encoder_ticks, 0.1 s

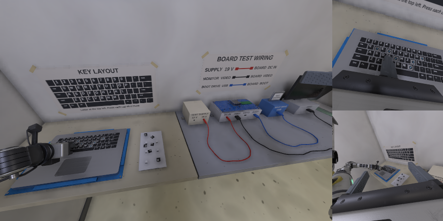R joints 16 44 69 144 -53 89 15, 227 -252 382, 62 79 -7, 78 -62 -11, 110. L joints 92 78 -120 116 -155 37 76, 496 353 34, 75 0 -66, -1 -100 0, 0. Torso joints 397. Base. Camera 126 -14 438, 81 -12 -57, -15 -99 0
2234,2550,2829,3683,1446,3058,2222,110,3100,2932,687,3366,285,2472,2911,0,397,0,0,2048

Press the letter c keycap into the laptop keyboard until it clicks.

2235,2554,2825,3682,1444,3055,2223,110,3111,2935,684,3366,325,2479,2880,0,397,0,0,2048
